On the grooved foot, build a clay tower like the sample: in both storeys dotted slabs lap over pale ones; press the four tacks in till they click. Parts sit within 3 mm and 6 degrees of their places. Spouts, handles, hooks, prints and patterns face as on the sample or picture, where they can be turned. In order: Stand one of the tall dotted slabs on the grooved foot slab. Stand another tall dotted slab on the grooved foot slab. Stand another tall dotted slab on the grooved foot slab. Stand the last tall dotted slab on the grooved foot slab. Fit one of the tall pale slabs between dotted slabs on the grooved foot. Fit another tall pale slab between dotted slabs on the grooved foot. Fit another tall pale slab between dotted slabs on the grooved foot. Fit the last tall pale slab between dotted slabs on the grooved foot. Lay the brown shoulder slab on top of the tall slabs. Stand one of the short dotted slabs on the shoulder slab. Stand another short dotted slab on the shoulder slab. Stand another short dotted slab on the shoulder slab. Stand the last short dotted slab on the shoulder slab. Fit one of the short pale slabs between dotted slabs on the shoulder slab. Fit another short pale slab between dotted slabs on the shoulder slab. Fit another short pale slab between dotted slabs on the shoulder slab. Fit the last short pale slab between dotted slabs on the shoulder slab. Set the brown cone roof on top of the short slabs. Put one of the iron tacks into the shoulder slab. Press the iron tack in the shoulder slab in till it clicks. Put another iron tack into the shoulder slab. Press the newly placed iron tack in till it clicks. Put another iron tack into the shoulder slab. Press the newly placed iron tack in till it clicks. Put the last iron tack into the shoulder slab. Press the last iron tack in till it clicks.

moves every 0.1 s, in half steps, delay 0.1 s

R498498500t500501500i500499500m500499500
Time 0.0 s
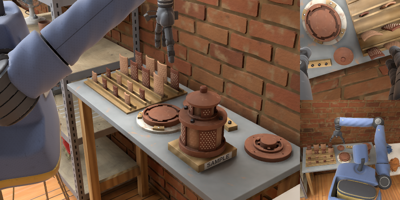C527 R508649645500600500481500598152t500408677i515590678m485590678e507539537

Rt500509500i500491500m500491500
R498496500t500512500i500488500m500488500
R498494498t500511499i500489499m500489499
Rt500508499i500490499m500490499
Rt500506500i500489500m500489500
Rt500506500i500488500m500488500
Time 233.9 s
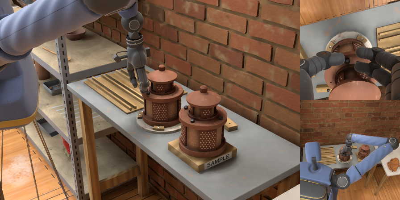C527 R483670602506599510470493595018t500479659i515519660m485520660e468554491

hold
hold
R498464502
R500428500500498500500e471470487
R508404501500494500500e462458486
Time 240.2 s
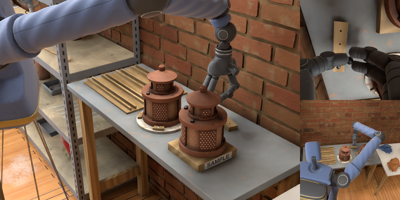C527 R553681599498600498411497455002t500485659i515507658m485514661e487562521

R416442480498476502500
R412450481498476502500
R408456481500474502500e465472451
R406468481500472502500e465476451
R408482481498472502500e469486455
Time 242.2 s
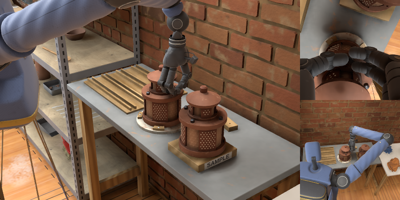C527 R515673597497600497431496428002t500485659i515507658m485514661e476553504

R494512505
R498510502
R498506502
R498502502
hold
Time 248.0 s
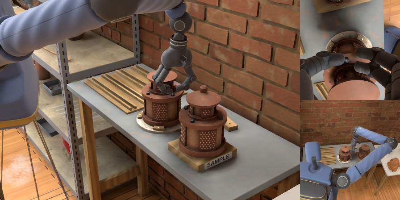C527 R514671592491599506405493470018t500479659i515519660m485519660e472559493

hold
hold
R498466502
R500434504
R511410509498502498500e485458514
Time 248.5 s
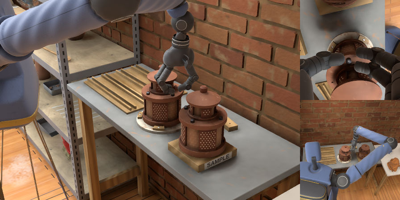C527 R515668592491599506405493470017t500479659i515519660m485519660e472558493

R528410515498506498500e483436536
R553438529496510498500e498434560
R578470539496512498500e522462576
R587512542496514498500e542498576
R584542538496514496500
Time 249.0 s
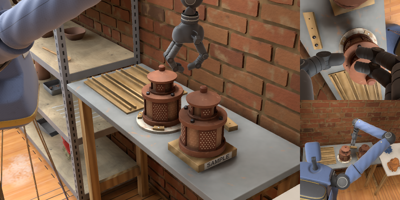C527 R526650597493600504403494476017t500479659i515519660m485519660e471544505

R576560533496514496500
R567568532496512496500
R561576530498512496500
R557582529498510496500e543552552
R551588525498508496500e541558546
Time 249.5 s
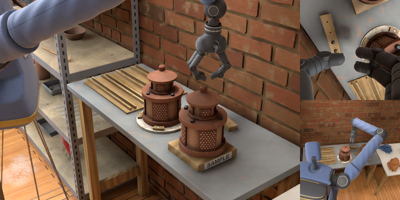C527 R547666606494600501401494488017t500479659i515519660m485519660e483552522

R542590522498508496500e542572536
R534596517498508496500
R525592512
R513578509500502496500
R502556504
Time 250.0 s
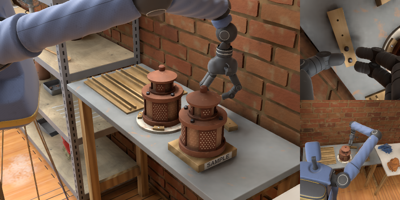C527 R559690610495600499400495495017t500479659i515519660m485519660e493568533

R498526502
R496508500
hold
hold
R498514502
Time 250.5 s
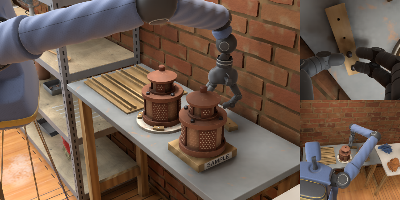C527 R559698611496600499400496495017t500479659i515519660m485519660e495573533

R498528502
R498530502
R498520502
R498514500
R498508500
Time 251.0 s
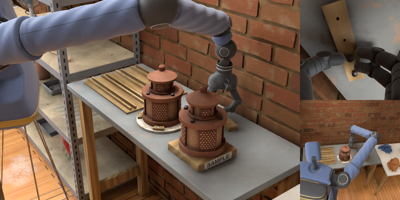C527 R560705611496600499400496495017t500479659i515519660m485519660e496576534

R498502502
hold
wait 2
Rt500505500i500496500m500495500
hold
Ri500496500m500495500
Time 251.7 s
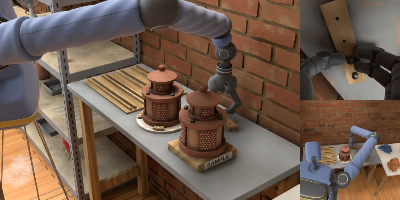C527 R560706611496600499400496495013t500482659i515517660m485517660e497577534

Rt500504500i500496500m500495500
Ri500496500m500495500
Rt500501500i500496501m500500499
Rt500498499i500496500m500500499
Ri500495500
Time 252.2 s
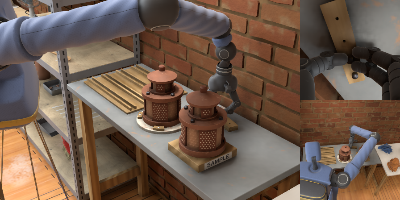C527 R560706611496600499400496495005t500485659i515512660m485513661e497577534

Rt500501500i500500499m500499500
Rt500504499i500500499m500498499
Rt500506498i500499499m500496499
Rt500504498m500496498
Rt500504498
